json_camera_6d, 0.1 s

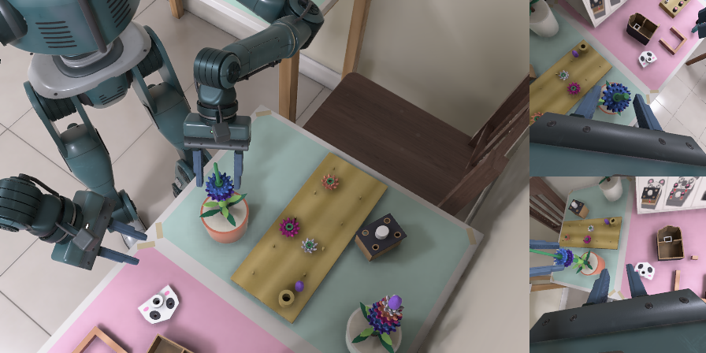R -215 117 872, 62 38 68, -27 93 -27, 30. L -84 7 964, -3 88 48, -100 -6 6, 58. Camera 1041, -2 -48 -88
{"right": {"position": [-0.215, 0.117, 0.872], "rotation": [0.734, 0.015, -0.679, -0.267, 0.926, -0.268], "gripper": 0.030}, "left": {"position": [-0.084, 0.007, 0.964], "rotation": [-0.083, 0.479, -0.874, -0.996, -0.065, 0.059], "gripper": 0.058}}

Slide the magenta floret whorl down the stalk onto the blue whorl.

{"right": {"position": [-0.215, 0.117, 0.872], "rotation": [0.734, 0.015, -0.679, -0.267, 0.926, -0.268], "gripper": 0.030}, "left": {"position": [-0.079, -0.015, 0.965], "rotation": [-0.082, 0.479, -0.874, -0.996, -0.065, 0.058], "gripper": 0.058}}
